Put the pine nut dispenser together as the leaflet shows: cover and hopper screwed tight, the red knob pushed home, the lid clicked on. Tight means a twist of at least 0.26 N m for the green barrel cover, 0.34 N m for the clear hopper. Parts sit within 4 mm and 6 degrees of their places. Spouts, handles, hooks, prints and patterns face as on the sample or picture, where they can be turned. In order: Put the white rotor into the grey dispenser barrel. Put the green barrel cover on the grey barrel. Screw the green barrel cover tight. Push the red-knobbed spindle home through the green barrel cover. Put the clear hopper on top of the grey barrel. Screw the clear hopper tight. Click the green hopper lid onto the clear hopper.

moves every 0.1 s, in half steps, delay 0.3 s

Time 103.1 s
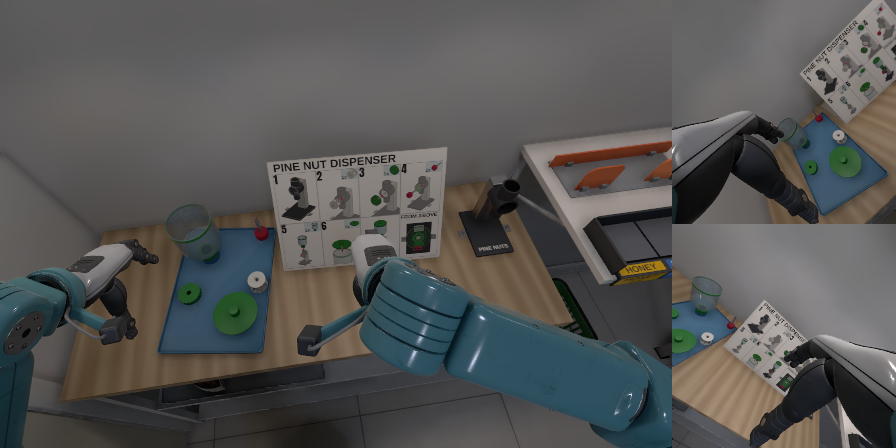C557 R508616298500600500495500600096t515488623i521606624m504606625e575590250 L423625302500600500505500400096t515512623i521394624m504394625e395622229

hold
B503497505
B510489519
B520479536
B528471550
B533466559
B535464563
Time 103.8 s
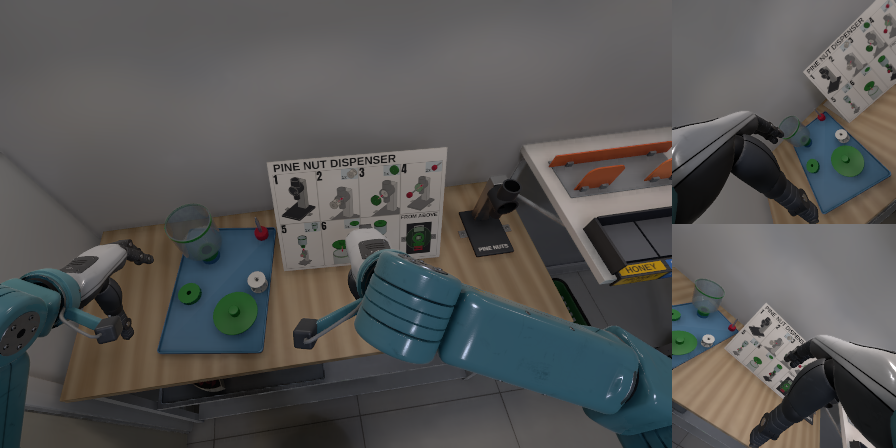C557 R506615301500600500491500600096t515488623i521606624m504606625e576590254 L420625302500600501509501400096t515512623i521394624m504394625e396622229

B533466559
B528472550
B520480536
B510490518
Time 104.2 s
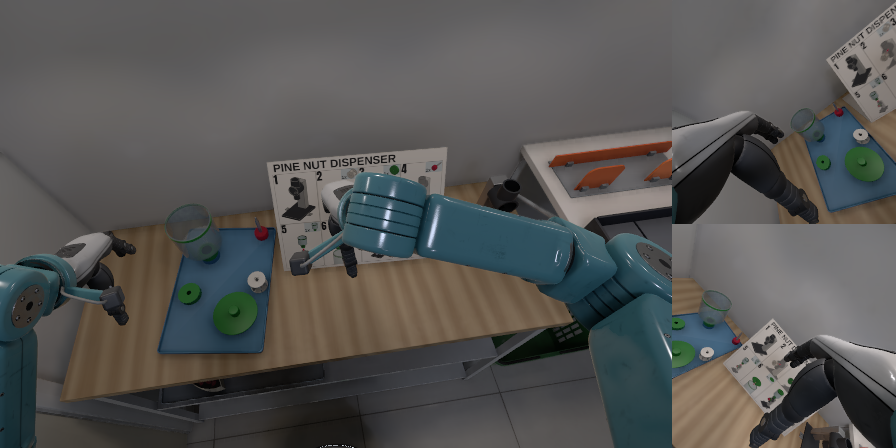C557 R499616320500600500475500597096t515488623i521606624m504606625e575590286 L415625306500600500525500403096t515512623i521394624m504394625e402622229

hold
hold
hold
hold
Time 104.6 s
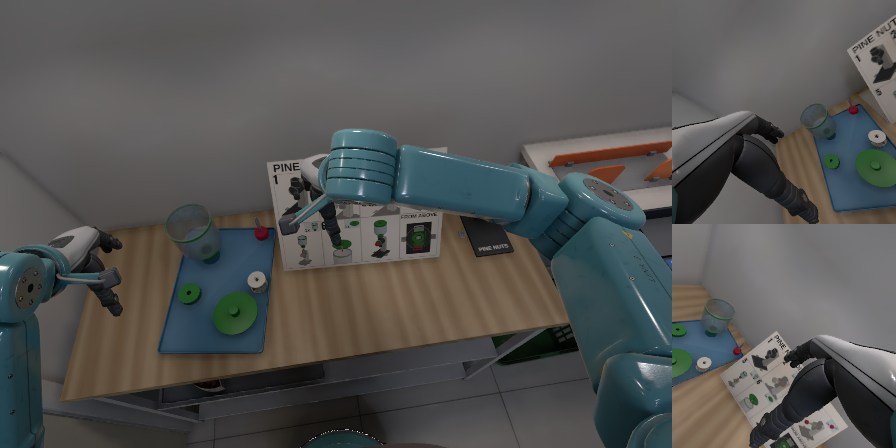C557 R492616332500600500464500593096t515488623i521606624m504606625e571590306 L409625309500600500536500407096t515512623i521394624m504394625e406622231

hold
hold
hold
hold
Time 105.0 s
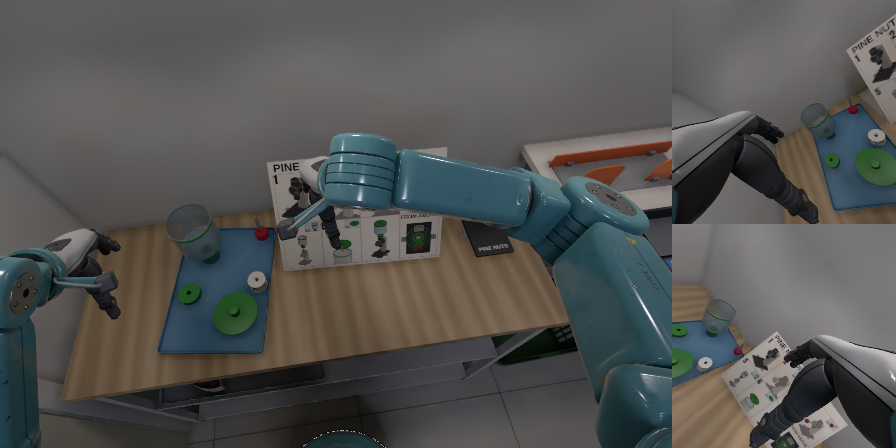C557 R492616331500600500464500593096t515488623i521606624m504606625e571590306 L409625309500600500536500407096t515512623i521394624m504394625e405622230

R501510502e496520498 L501510502e503510501
R501524502e491544494 L501524502e504526502
R499538498e490564495 L500538500e504540502
R497548499e489570493 L500548500e504548500
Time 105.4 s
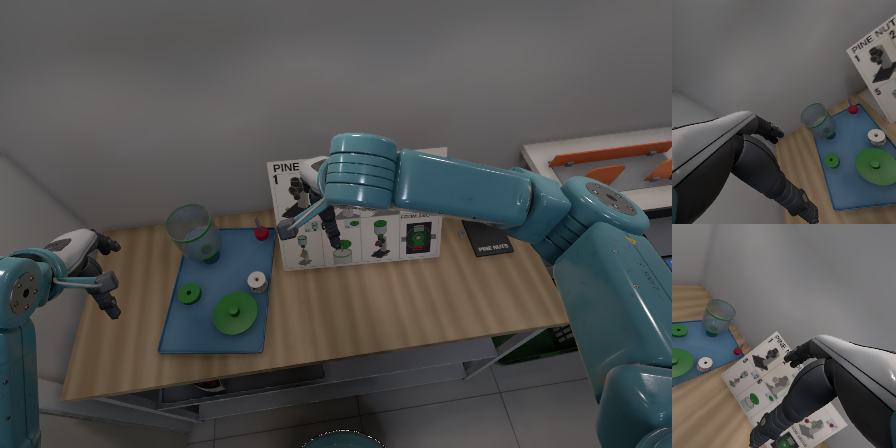C557 R492616331500600500464500593096t515488623i521606624m504606625e571590306 L409625308500600500536500407096t515512623i521394624m504394625e405622230

R498554501e490570492 L500554500e505550497
R500550500e492564495 L498548501e504548500
R502544499e494558499 L500542500e502546503
R500542500e493558500 L500544500e502546503
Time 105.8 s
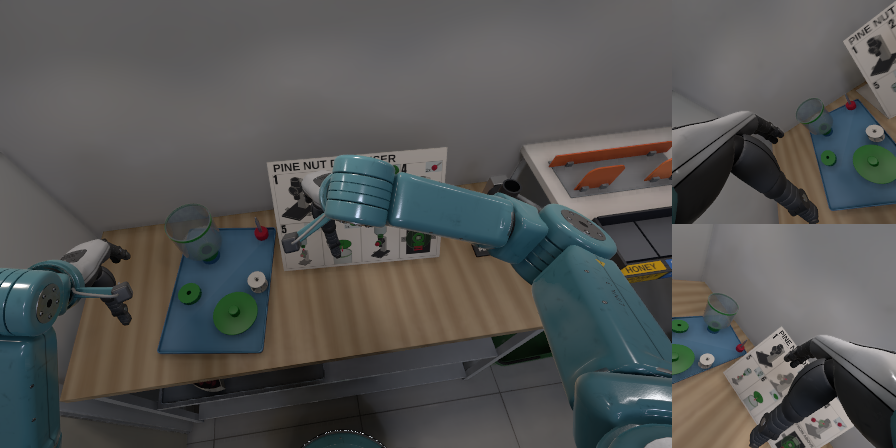C557 R492625331500600500464500593096t515488623i521606624m504606625e569602304 L409634308500600500536500407096t515512623i521394624m504394625e406630230

R498542501e492556498 L500544500e500546504
R500542500e492556498 L500542500e500546504
R500542500e493556500 L500540500e500544504
R500540500e490556499 L500540500e501544506
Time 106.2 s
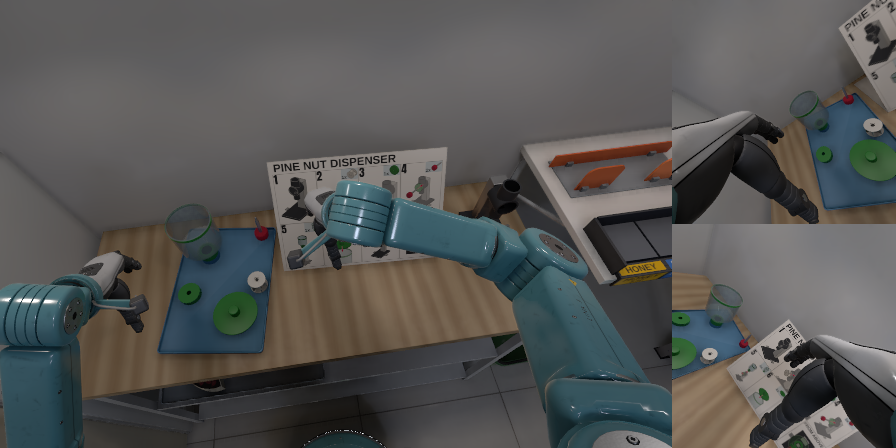C557 R492635331500600500464500593096t515488623i521606624m504606625e568615304 L409644309500600500536500407096t515512623i521394624m504394625e407640230

R500538500e487558499 L500538500e501544506
R500532500e486556500 L500532500e502542511
R500520500e484544501 L500518500e500530512
R502506499e490524499 Le501514506
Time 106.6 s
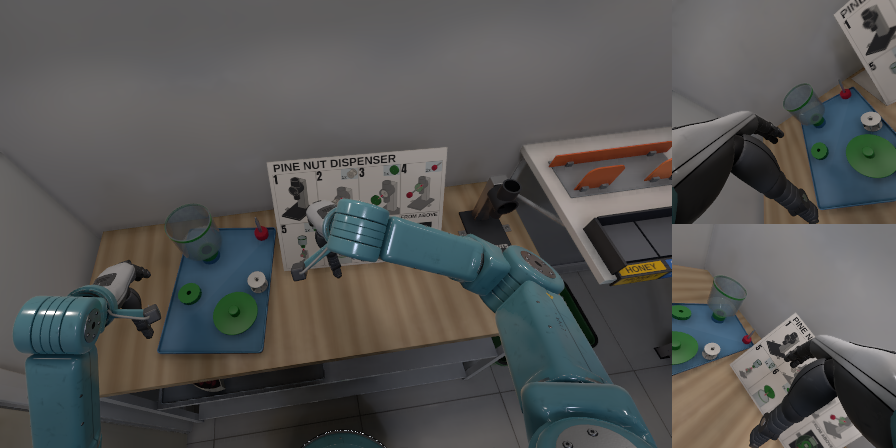C557 R492644331500600500464500593096t515488623i521606624m504606625e566627303 L409653309500600500536500407096t515512623i521394624m504394625e407650231

hold
hold
hold
hold
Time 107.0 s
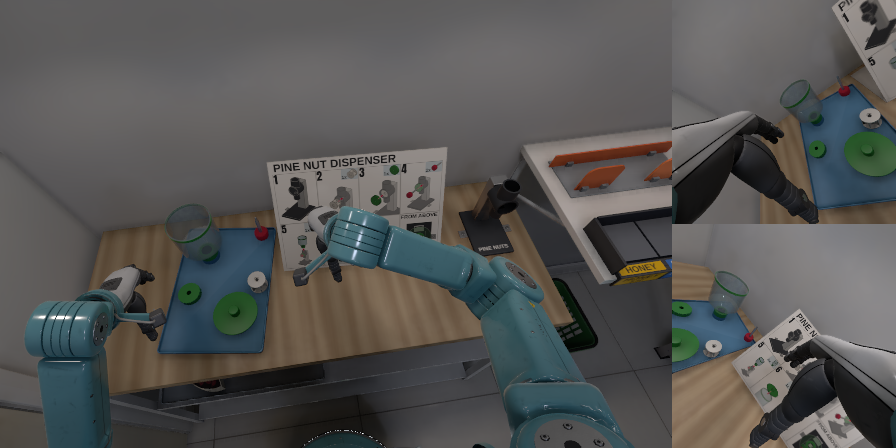C557 R492647331500600500464500593096t515488623i521606624m504606625e563637303 L409656309500600500536500407096t515512623i521394624m504394625e407656233

R490508504500496500500 L498508504
R479518504500492500500t500502501i500498501m500497500 L496516509500498500500t500498501i500502501m500503500
R460532508500484500500t500508501i500492501m500492500 L493528519500496500500t500492501i500508501m500508500
R444546512500476500500t500511501i500489501m500488500 L491540527500494500500t500489501i500511501m500512500
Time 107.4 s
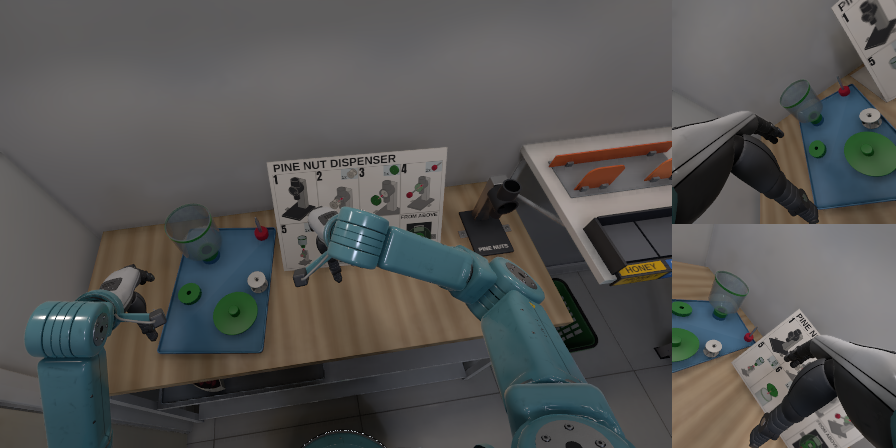C557 R492647331500600500464500593096t515488623i521606624m504606625e563637303 L409656309500600500536500407096t515512623i521394624m504394625e408656233

R427558515500468500500t500512500i500488500m500488500 L488552533500492500500t500488500i500512500m500512500
R419566518500464500500t500512500i500489500m500488500 L486558537500492500500t500494500i500504500m500501500e497500499
R415568518501464502500i500494500m500493500 L485560540500492500500t500489501i500506501m500504500e488494500
R412570517501464502500t500511500i500494500m500496500 L483560541500490500500t500497500i500502500e493494504
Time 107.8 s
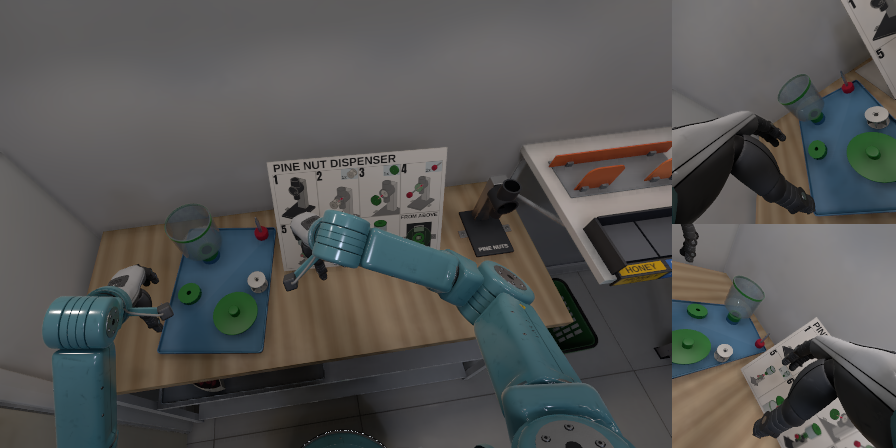C557 R482655333500600500451500587083t515498624i521595626m504596625e560638303 L408663313500600500539500408083t515502624i521405626m504404625e408657232

R414570516501464502500t500503500i500499500m500498500 L485560540502490499500t500498500i500503500m500505500
R415568515501464502500t500504500i500498500m500498500 L487560539503490501500i500502499m500504500e502496511
R424562514501466502500t501517498i500489499m500493499 L489554535501492502500t500487500i500507500m500505500e493490511
R435552513499470503500t499500500i500498500m500498500 L487544529500494500500t499500500i500501500m500501500e497490514
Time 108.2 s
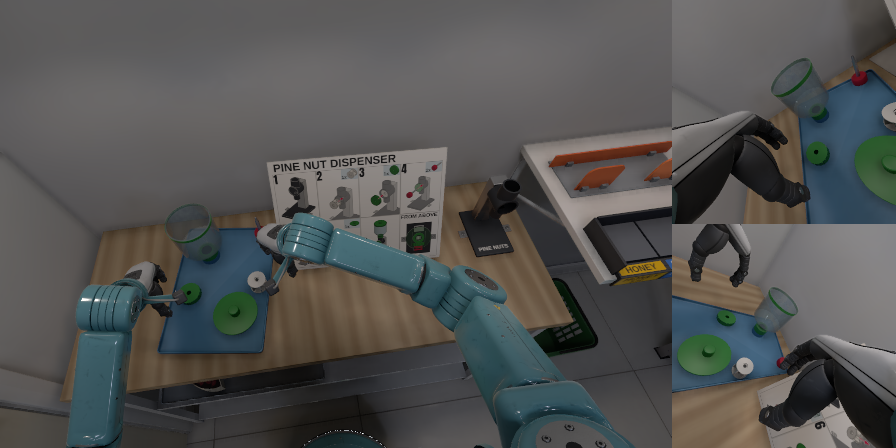C557 R464669337501600500430501572061t515510624i521586626m504587625e551640302 L405676322500600499545499411069t515494625i521411626m504409625e408656233

R453538508499480503500t500495500i500501500m500499500 L491532520502496499500t500503500e504494510
R470524505501488502500 L497520514i500497500m500499500e504498507
R485510502 L499510506501498502500
Rt500499500
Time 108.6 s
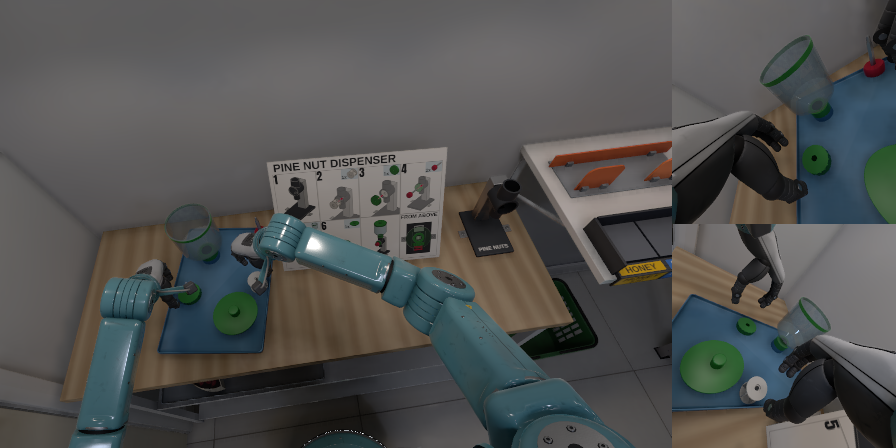C557 R449682340501600499416501554050t515517624i521581625m504583625e538640302 L402686329500600499550499413061t515490625i521415626m504413625e408654236

L500500500
hold
hold
hold
hold
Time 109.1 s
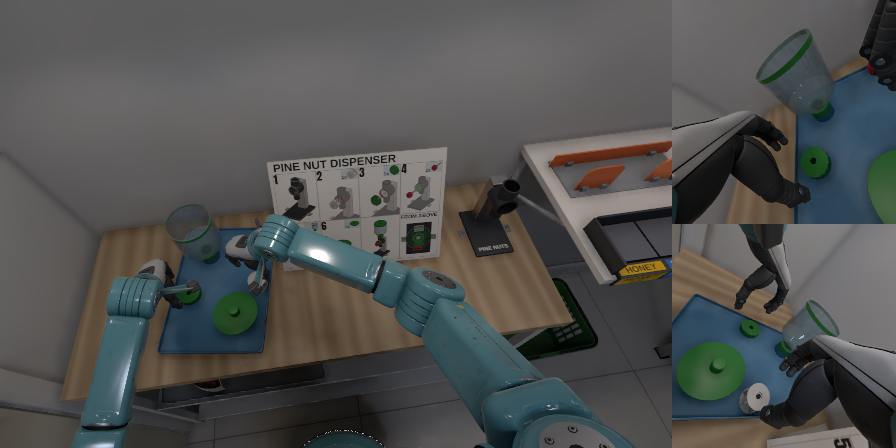C557 R447684340500600500414500551058t515511624i521583625m504583625e534639301 L402688330500600500551500414067t515494625i521413626m504412625e408654237

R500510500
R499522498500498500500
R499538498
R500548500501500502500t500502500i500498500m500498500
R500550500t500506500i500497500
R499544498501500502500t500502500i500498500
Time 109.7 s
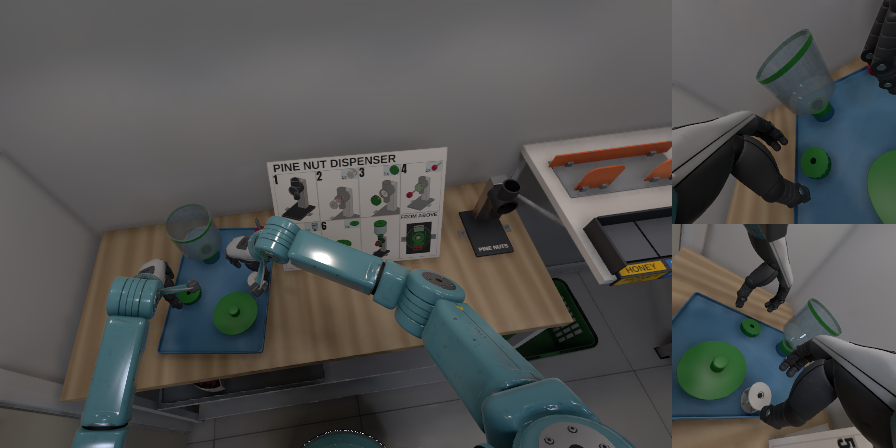C557 R446686340500600500414500551058t515511624i521583625m504583625e534640301 L402688330500600500551500414067t515494625i521413626m504412625e408654237

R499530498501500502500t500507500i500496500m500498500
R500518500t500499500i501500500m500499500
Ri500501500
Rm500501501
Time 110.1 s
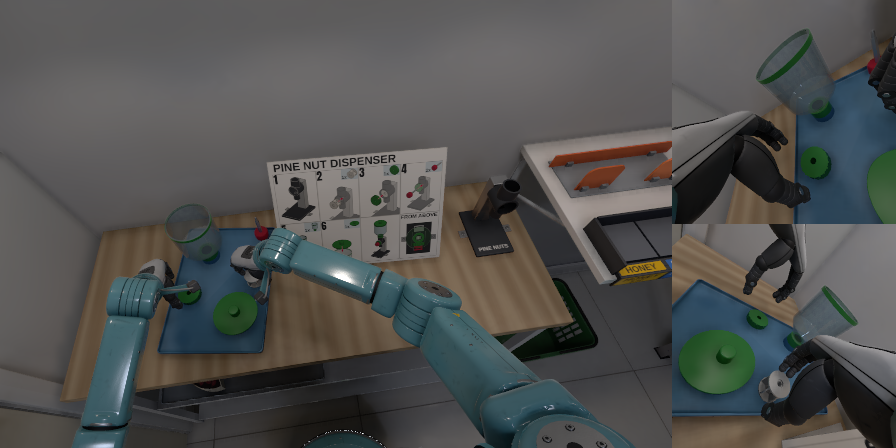C557 R446694340499600500414499551052t515514624i521581625m504582625e533643298 L402688330500600500551500414067t515494625i521413626m504412625e408654237

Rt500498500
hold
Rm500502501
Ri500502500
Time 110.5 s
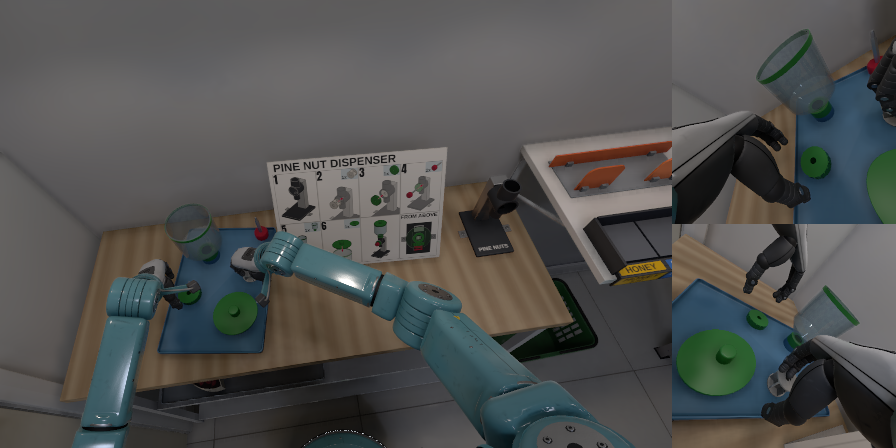C557 R446696341497600502414496550052t515513624i521580625m504580625e533644298 L402688330500600500551500414067t515494625i521413626m504412625e408654237

hold
Ri500503500
Ri500503501m500502502
R503514498
Rm500503502
R503514498
R504510500
R504504500
R503496501
R496488505t500498500i500502500m499505501
R490480514499502498500i500501499m499505500
R482480521499504498500t500498500m500501499
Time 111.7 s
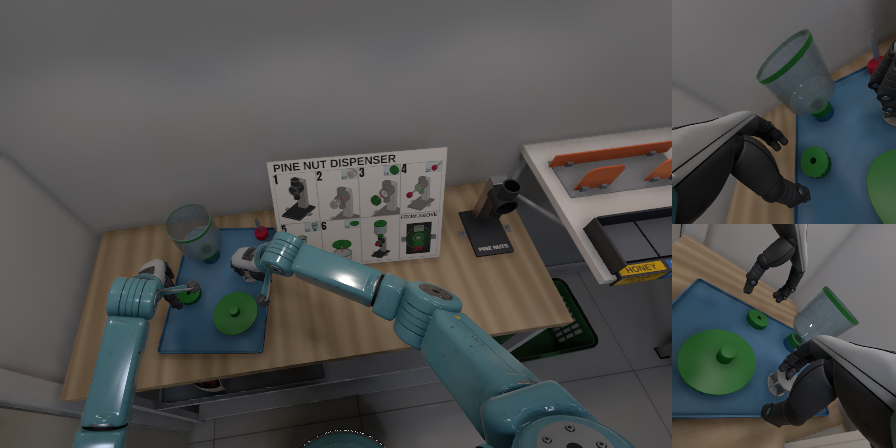C557 R446696340497600502414497550054t515513624i521582626m504581626e534644298 L402688330500600500551500414067t515494625i521413626m504412625e408654237

R476486529498506497500m500498499
R478494528
R482496521499504498500
R491498513
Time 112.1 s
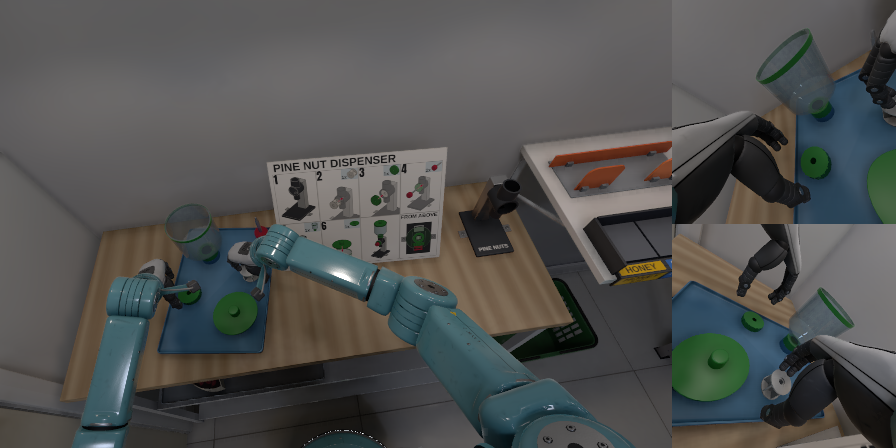C557 R444693343499600501414498552058t515511624i521583625m504585626e531641299 L402688330500600500551500414067t515494625i521413626m504412625e408654237

hold
hold
hold
hold
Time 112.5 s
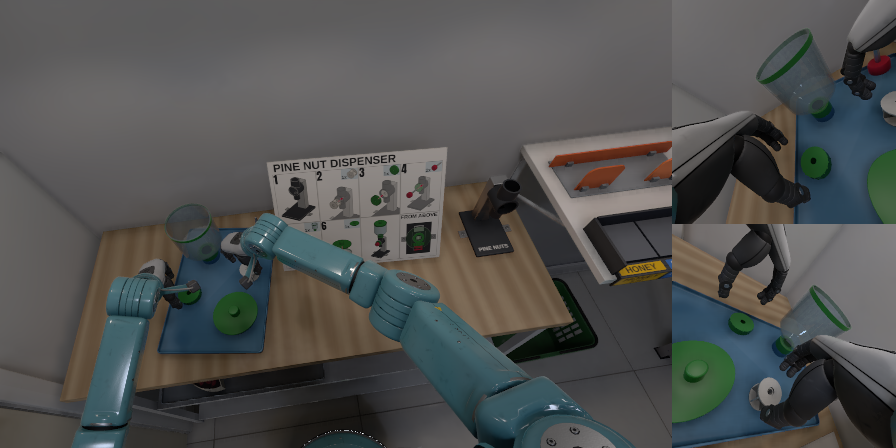C557 R440692347500600499416500554058t515511624i521583625m504583625e523637300 L402688330500600500551500414067t515494625i521413626m504412625e408654237

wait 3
R498504501
R498508501501500502500t500502500i500497500m500497500
R500514500t500506500i500496501m501498500
R502520499501500502500t500502500i500498500
R500522500501500502500m500499500
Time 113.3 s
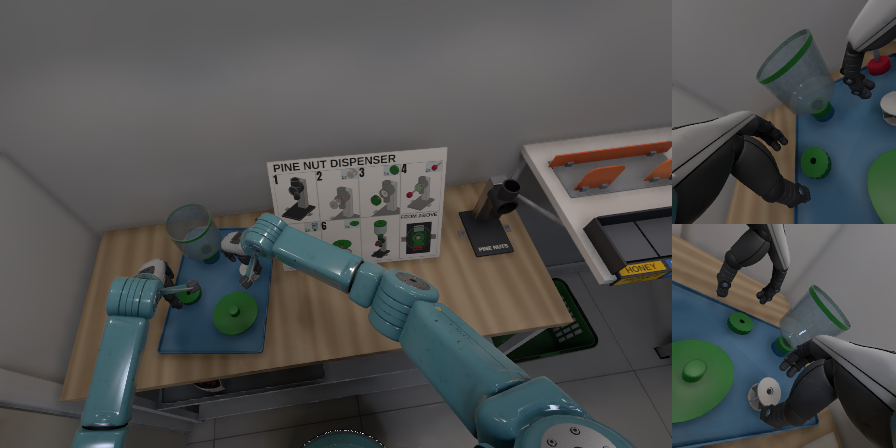C557 R440692348500600500416500554058t515511624i521583625m504583625e523637299 L402688330500600500551500414067t515494625i521413626m504412625e408654237

R500520500
R500516500t500499500
R500510500
hold
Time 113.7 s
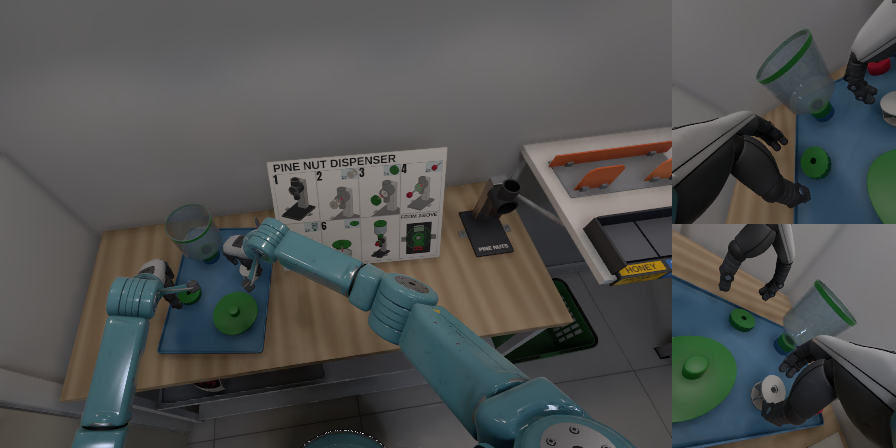C557 R440696348499600500416499554052t515514624i521580625m504581626e523638298 L402688330500600500551500414067t515494625i521413626m504412625e408654237

hold
hold
hold
hold
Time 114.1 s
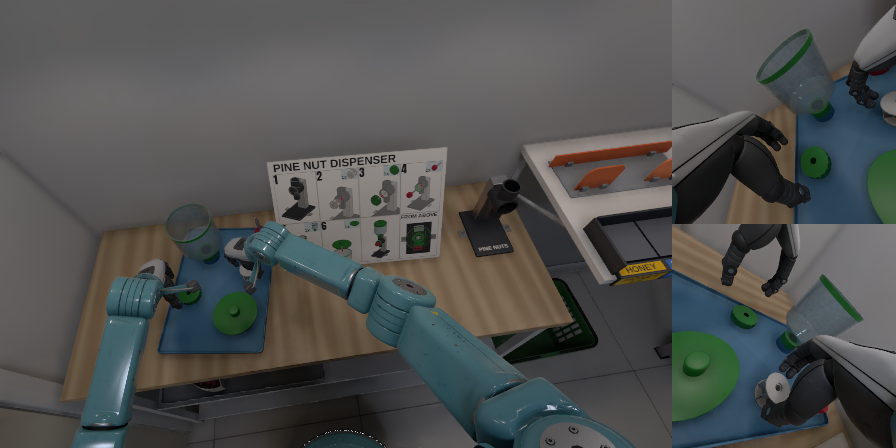C557 R440698348499600501416498554053t515513624i521581625m504581626e522639298 L402688330500600500551500414067t515494625i521413626m504412625e408654237

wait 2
R500502500
Rt500503500i500497500m500497500
R499500498t500505500i500495500m500495500
R499500498m500495500
Rt500504500i500495500m500495500
Rt500504500i500496500m500495500
Rt500504500i500496500m500495500
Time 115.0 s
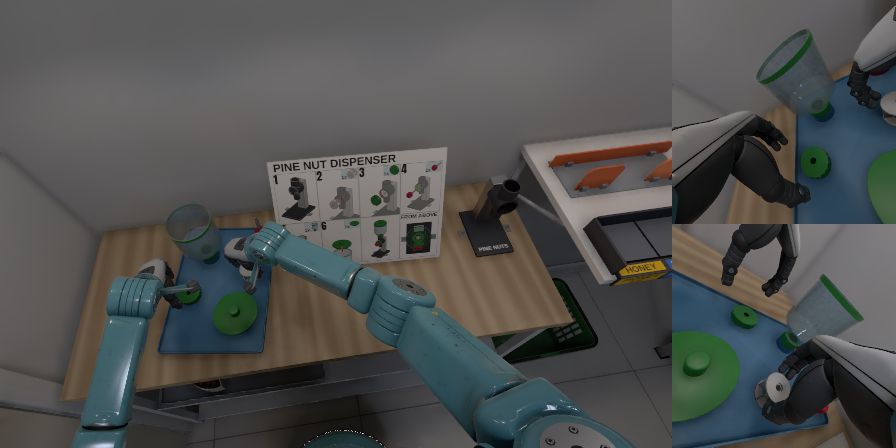C557 R440698348499600501416498554048t515515624i521578625m504578626e522639298 L402688330500600500551500414067t515494625i521413626m504412625e408654237

Rt500499500i500496500m500494500
Rt500503499i500499500m500498499
Rt501512498i500495499m500497498
Rt501520496i500492498m500496498
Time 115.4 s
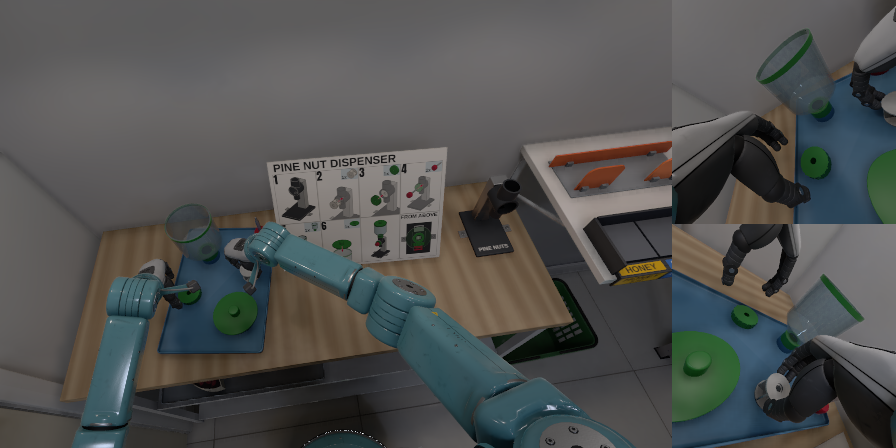C557 R440698347499600501416499554039t515519625i521573625m504572626e522639298 L402688330500600500551500414067t515494625i521413626m504412625e408654237

Rt501520496i500489498m500494498
Rt501519496i499488498m501492498
Rt501519496
Ri499488497
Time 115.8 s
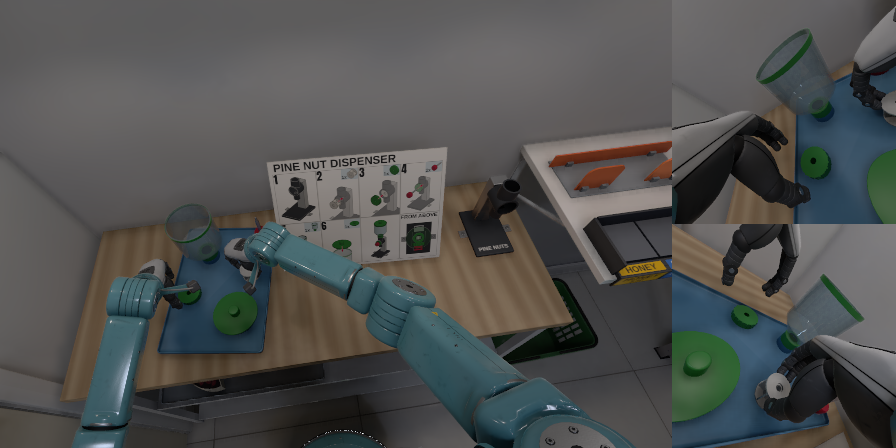C557 R440698347499600501416499554036t516521624i521572625m504572625e522639298 L402688330500600500551500414067t515494625i521413626m504412625e408654237

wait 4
R500490500
R503478501
R511464498501498502500 L500500504
R519456493500496500500 L504500510500498500500e496492509
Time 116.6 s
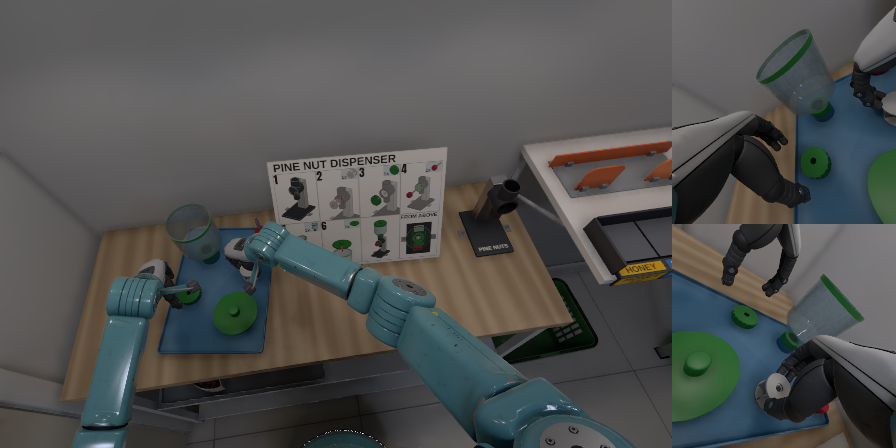C557 R440698347499600501416499554036t515521624i521571625m504571625e522639298 L402688330500600500551500414067t515494625i521413626m504412625e408654237

R528458487500496500500 L508502514500496500500e495488515
R531462485500494500500 L510502515500494500500e496488517
R528476485500494500500 L512500516e499490517
R521486489 L512500511500498500500e499490513
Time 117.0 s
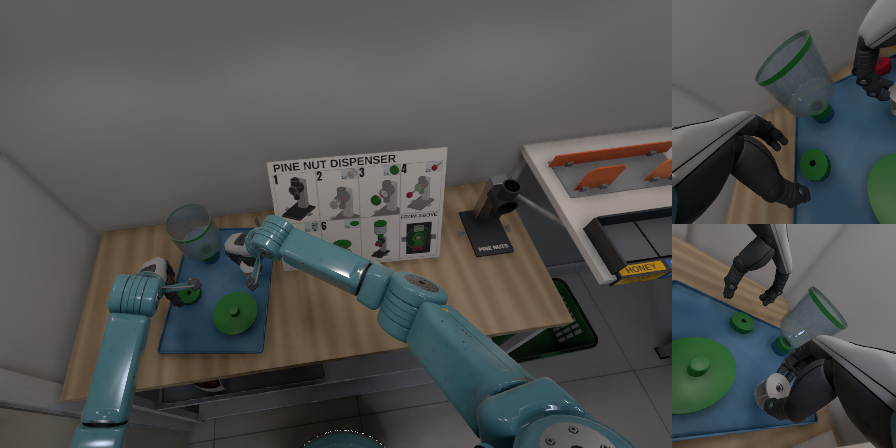C557 R443690347498600501415498553036t515521624i521571625m504571625e527639300 L402688331500600500552500414067t515494625i521413626m504412625e408653238

R513496494499498498500 L507500507
R503498498
hold
hold
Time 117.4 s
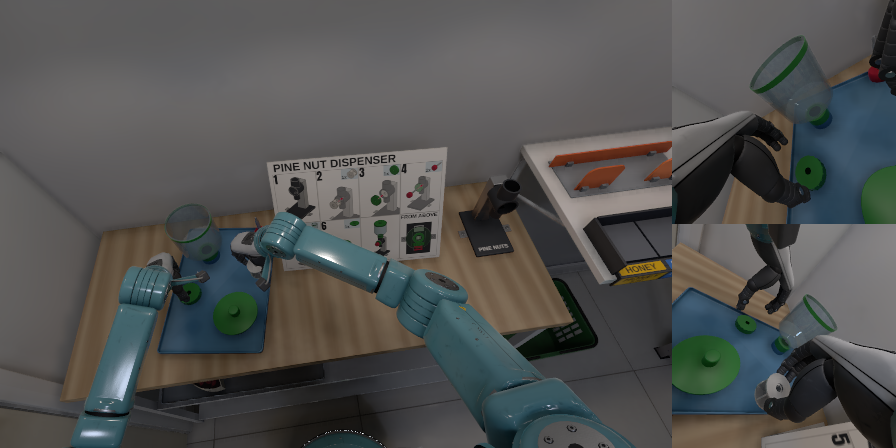C557 R448685344498600501413498550036t515521624i521571625m504571625e535640301 L405688334500600500554500416067t515494625i521412626m504412625e408651241

R500500500
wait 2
L500510500
L500524500
L503542501
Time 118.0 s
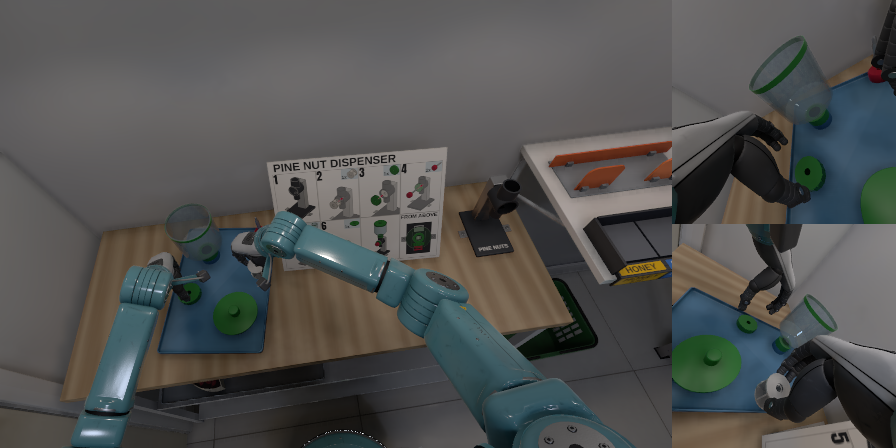C557 R449685344499600501413498550036t515521624i521571625m504571625e536640301 L405689334500600500554500416067t515494625i521412626m504412625e408650241

L503554501t500499500i500502500m500503500
L503552501t500498500i500501500m500501500
L500542500t500490500i500506500m500504500
L500526500t500497500i500504500m500504500
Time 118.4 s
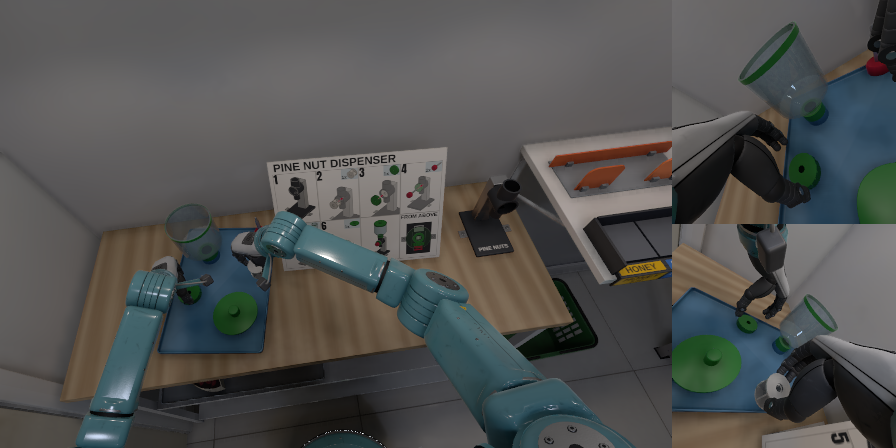C557 R449685344499600501413498550036t515521624i521571625m504571625e536640301 L405693334500600500554500416067t515494625i521412626m504412625e409651241

L500512500t500497500i500504500m500505500
L500504500t500497500i500505500m500505500
Lm500505500
Li500505500m500505500
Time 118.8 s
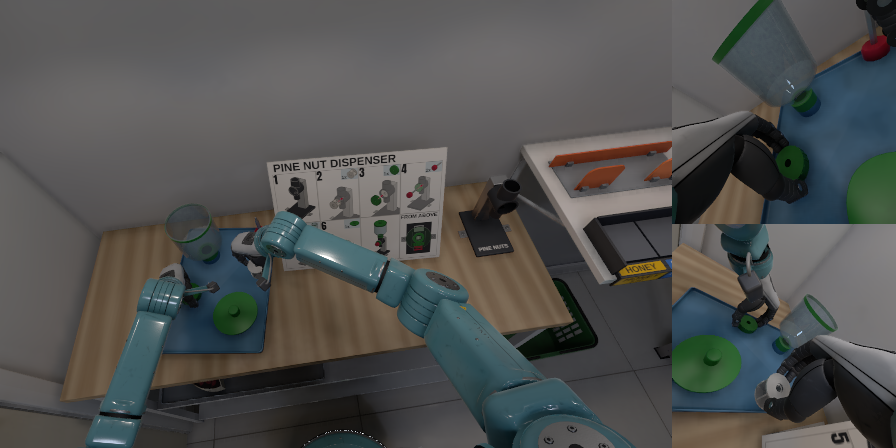C557 R449685344499600501413498550036t515521624i521571625m504571625e536640301 L405703334500600500554500416056t515488625i521417626m504417625e411653241

Lt500496500i500505500m500505500
Lt500501500i500506500m500505500
Lt500494499i500504499m500502499
Lt501482497i500509498m500504499
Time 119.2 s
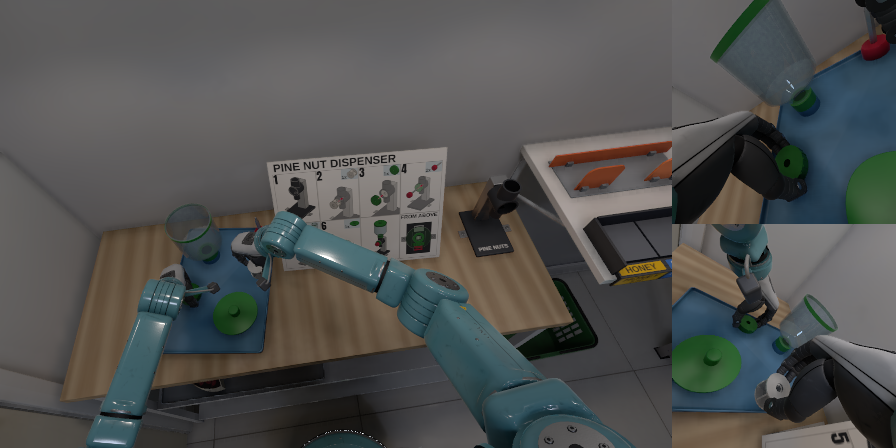C557 R449685344499600501413498550036t515521624i521571625m504571625e536640301 L405703334500600500554500416049t515486625i521423626m504423625e411653240

Lt502471494i500515497m500506498
Lt502471493i499517496m500508498
Lt502470492i499520495m500511497
Lt502471493i499521495m500512497
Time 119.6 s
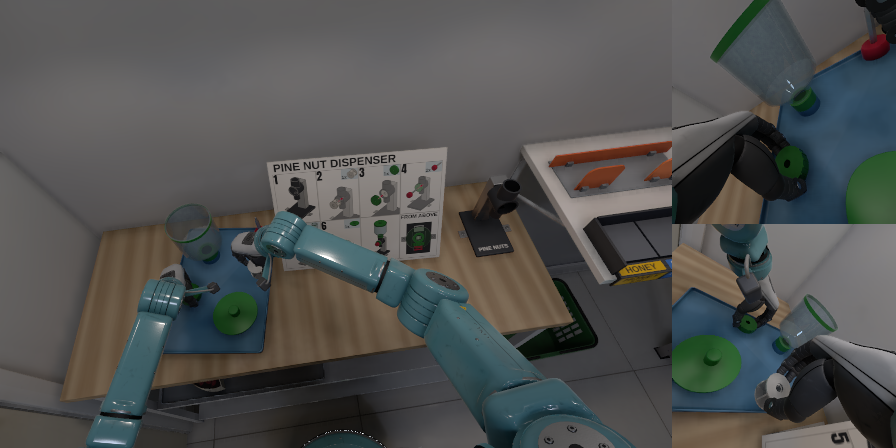C557 R449685344499600501413498550036t515521624i521571625m504571625e536640301 L405703334500600500554500416045t515485624i521425625m504424625e411653240

L500492500
L499476498
R505498497503496501500 L501458494501502502500
R513496487506492499500 L503444486501506506500
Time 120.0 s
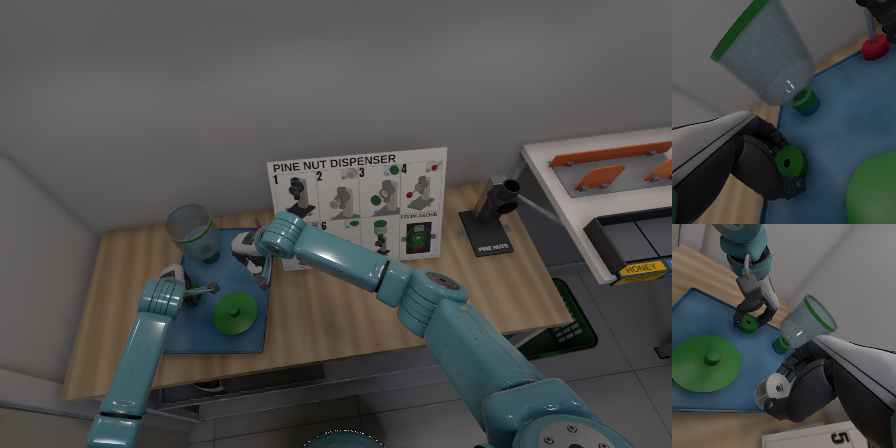C557 R449685344499600501413498550036t515521624i521571625m504571625e536640301 L405703334500600500554500416044t515484624i521425625m504425625e411653240

R527492476512486493500e536502506 L508446471504514514500
R539488464517478489500e551500506 L514460458507520522500
R546486460521474489500e557502504 L517472452507524526500
R548486456523472488500 L518478449508526528500
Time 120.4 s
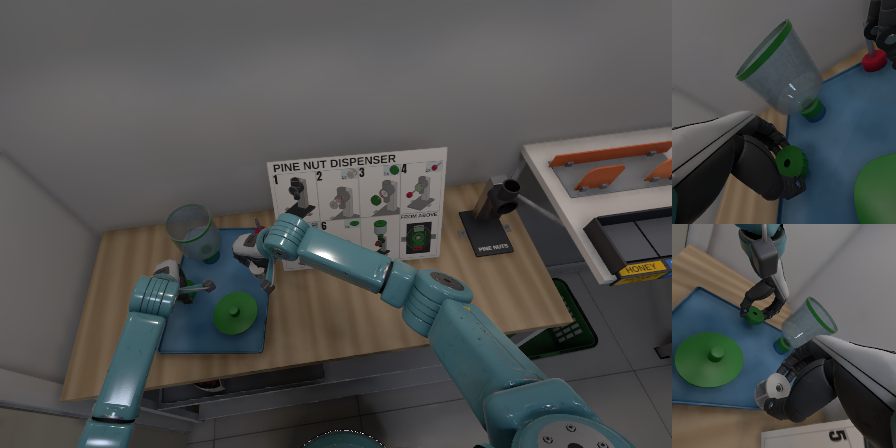C557 R450685342500600504411498546036t515521624i521571625m504571625e538641301 L405693332496600501551503414044t515484624i521425625m504425625e409653239

R550486455523470488500 L518480449508526528500
R551486457523470488500 L518478449506526529500e467502447
R551486457522472486500 L518478449506526529500
R549486458522472486500 L517480447508526528500
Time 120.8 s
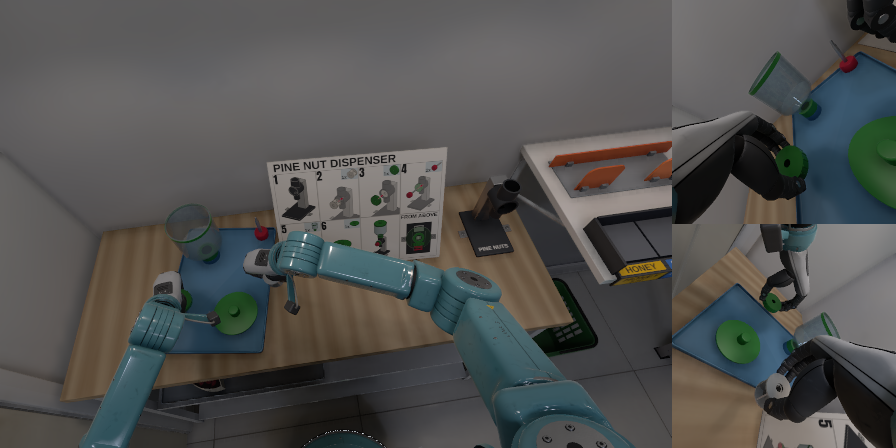C557 R460682334506598521404500528036t515521624i521571625m504571625e549641302 L408687322478597510533517407044t515484624i521425625m504425625e403656228

R549486458522472486500 L515482448507524526500
R549486458523472488500 L516480450507524526500
R542490465518478491500 L514482458507520522500
R531494474512484493500 L509488469503516517500
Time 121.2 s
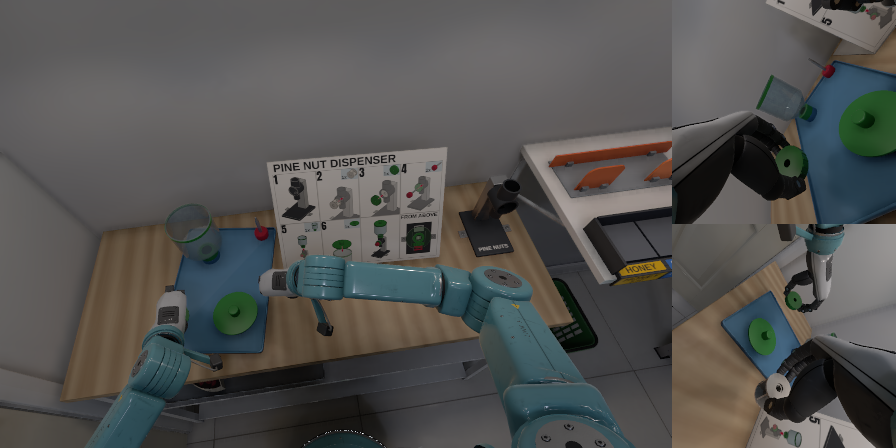C557 R471678325508592539400506507036t515521624i521571625m504571625e561640302 L411682311461590521510527404044t515484624i521425625m504425625e397657216

R517496485506490494500 L506494482502510511500
R506498494502496496500
hold
hold
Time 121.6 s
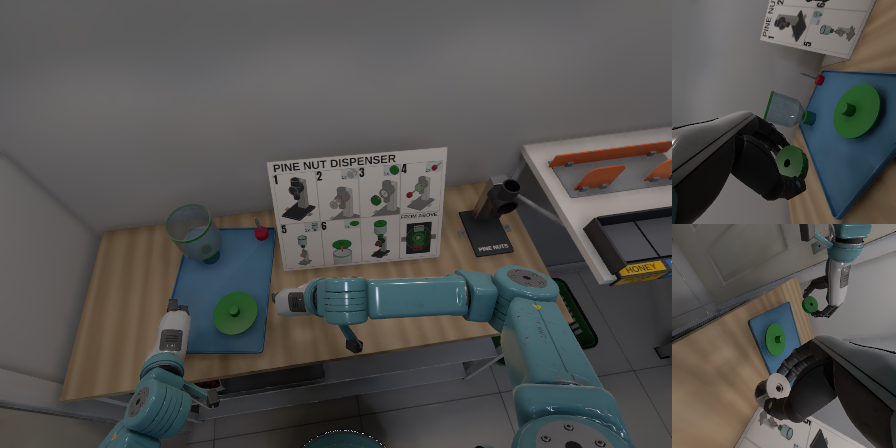C557 R479676319507586551401512493036t515521624i521571625m504571625e570638300 L413679304452582531492531405044t515484624i521425625m504425625e392655207

B500500499
B501497494
B503490484
B506483472
B508476461
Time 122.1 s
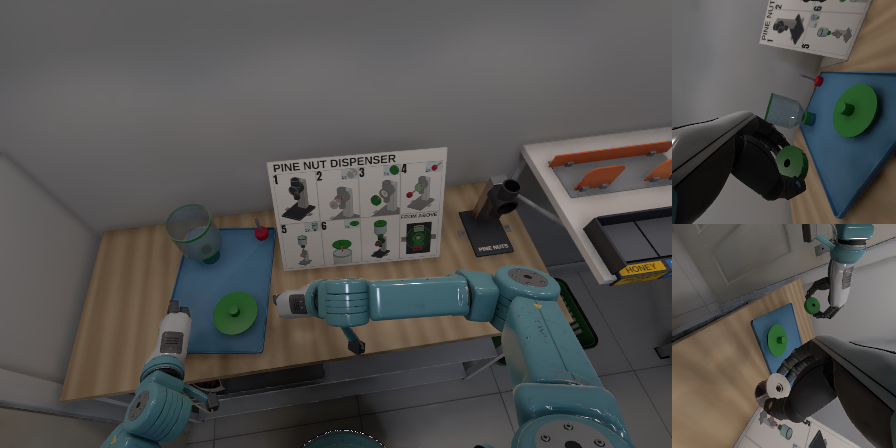C557 R479676318508585552401513493036t515521624i521571625m504571625e570637301 L413678303451582532491531405044t515484624i521425625m504425625e391655206

B509470451
B510465442
B511461436
B512458431
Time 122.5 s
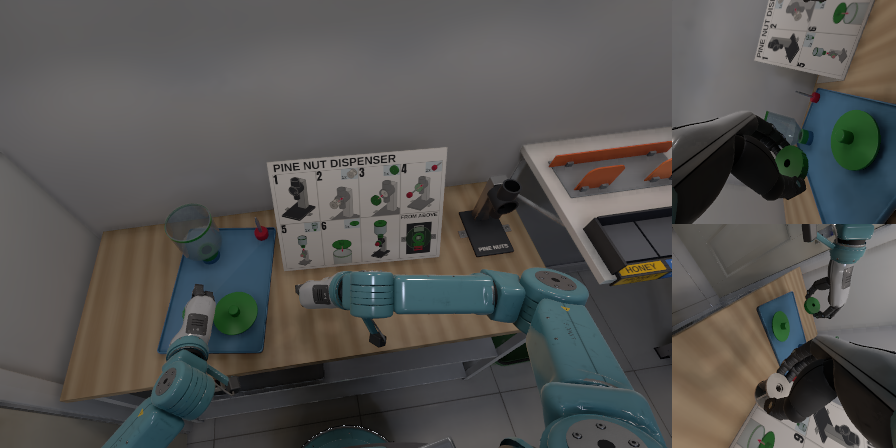C557 R493676324512585551401513501036t515521624i521571625m504571625e583637299 L426679314454582535484532406044t515484624i521425625m504425625e397655219

B513456427
B513455424
B512455424
B512455427
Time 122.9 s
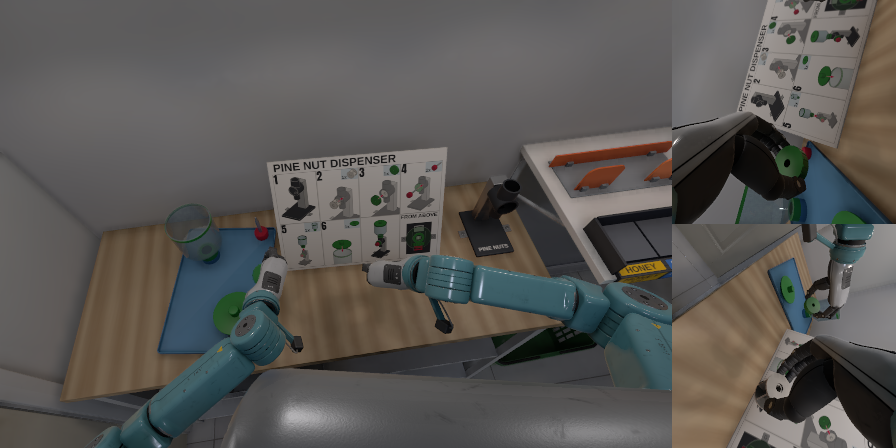C557 R530676333521585548403513520036t515521624i521571625m504571625e613637290 L463679336462582544466531411044t515484624i521425625m504425625e415655249

B512458431
B511461436
Rm500493498 L497500499 B510466443
B509471451
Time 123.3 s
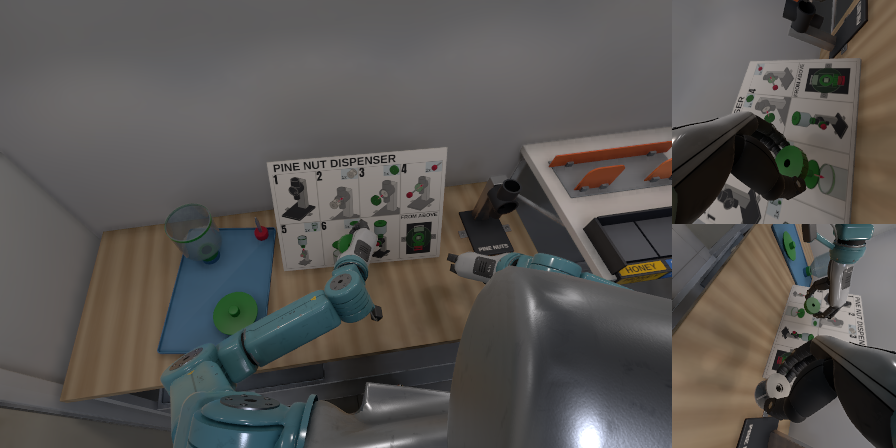C557 R576676333532585541410513542036t515521624i521571625m504571625e646637273 L511679352473582551446531422044t515484624i521425625m504425625e444655278

B507477461
B505483472
B503490483
hold
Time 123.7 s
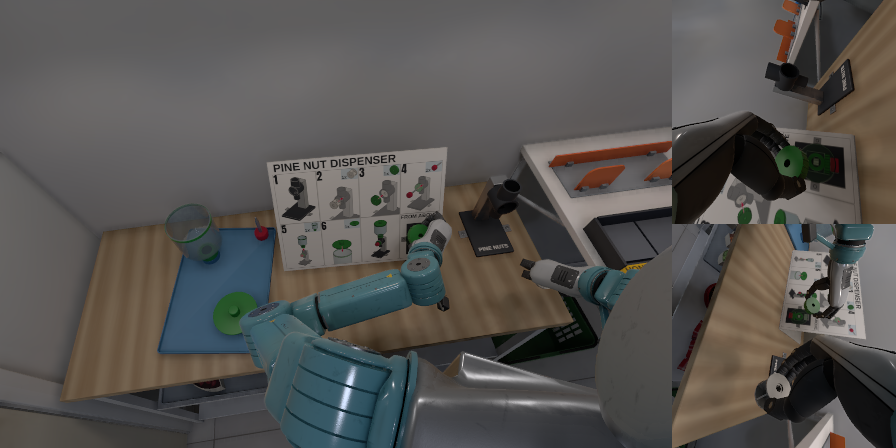C557 R610676326539585535419513558036t515521624i521571625m504571625e668637254 L549679357483582555433531433044t515484624i521425625m504425625e471655296

hold
hold
hold
hold
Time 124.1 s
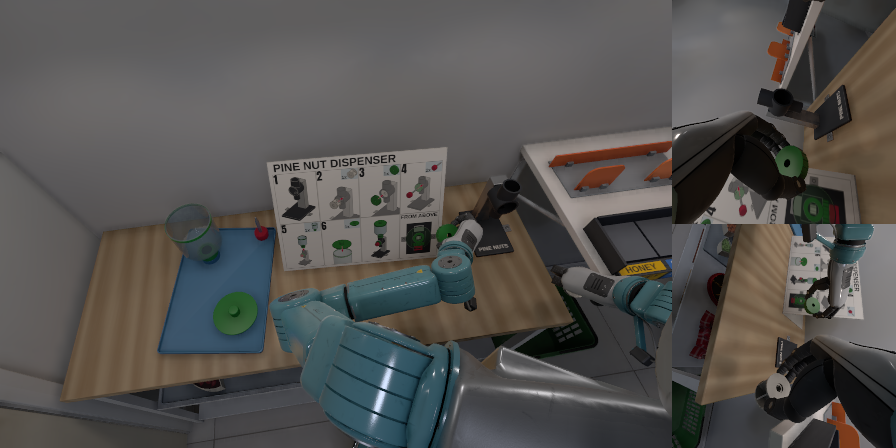C557 R621676322541585532423513562036t515521624i521571625m504571625e675637247 L562678356486582556429531437044t515484624i521425625m504425625e480655301

R499500503501498497500
R496498505503494493500
R494496509504488488500
R493494511506482482500
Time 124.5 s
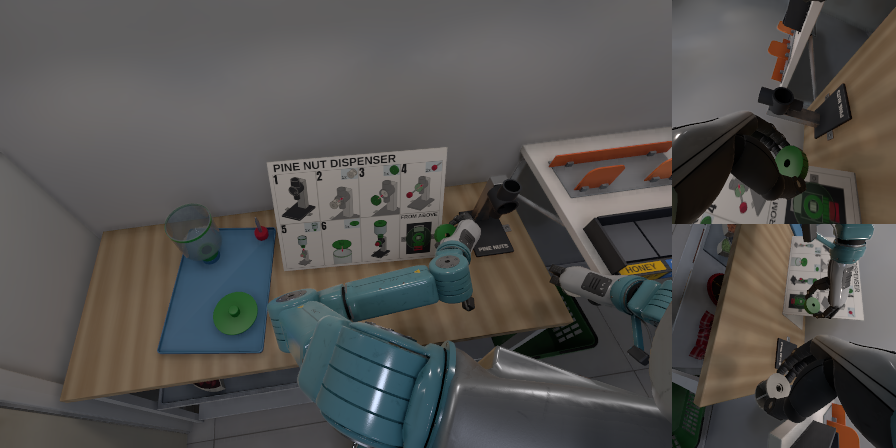C557 R620676322541585532423513562036t515521624i521571625m504571625e674637247 L561679357486582556429531437044t515484624i521425625m504425625e479655300

R492492517505478478500
R489492521506476475500
R489492521507474474500
R490494518509474473500
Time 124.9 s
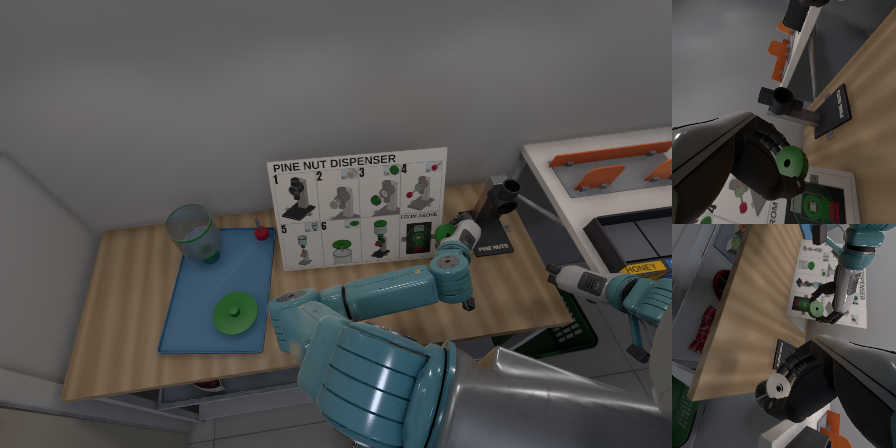C557 R619675324545581538419518556036t515521624i521571625m504571625e674637250 L561679357486582556429531437044t515484624i521425625m504425625e479655300

R490492518509474473500
R491492520507474474500
R491492520507474474500
R489492521507474474500
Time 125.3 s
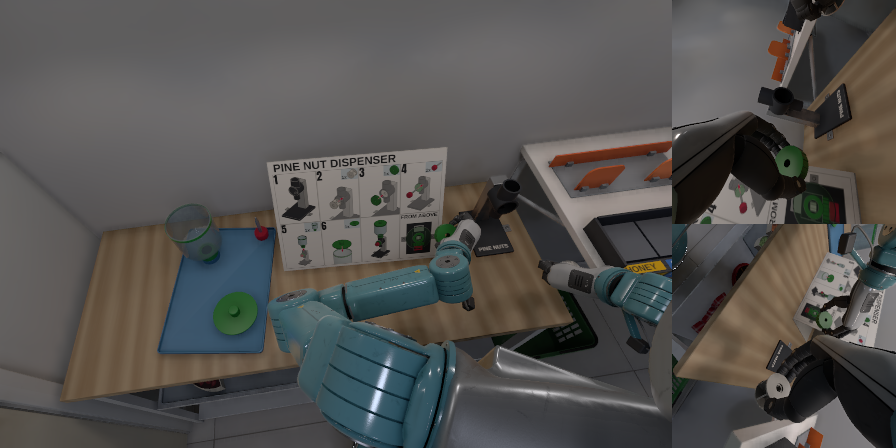C557 R617673329551569551415532542036t515521624i521571625m504571625e672634255 L561679357486582556429531437044t515484624i521425625m504425625e479655300

R491494520507474474500
R491494520507474474500
R492492521510474475500
R492492521510474475500
